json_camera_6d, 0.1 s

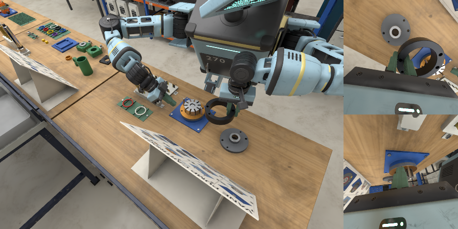R 6 -52 868, 70 54 46, 20 -77 60, 0. L 230 -8 721, 9 63 77, -95 -17 26, 18. Base. Camera 1522, -7 -63 -77
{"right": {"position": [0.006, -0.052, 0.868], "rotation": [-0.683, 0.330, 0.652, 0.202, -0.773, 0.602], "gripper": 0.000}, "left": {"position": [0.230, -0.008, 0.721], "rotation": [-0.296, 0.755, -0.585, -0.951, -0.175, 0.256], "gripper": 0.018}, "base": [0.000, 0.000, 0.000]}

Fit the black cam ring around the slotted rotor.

{"right": {"position": [0.006, -0.052, 0.869], "rotation": [-0.682, 0.329, 0.653, 0.202, -0.773, 0.602], "gripper": 0.000}, "left": {"position": [0.206, -0.017, 0.729], "rotation": [-0.558, 0.665, -0.497, -0.826, -0.389, 0.407], "gripper": 0.000}, "base": [0.000, 0.000, 0.000]}
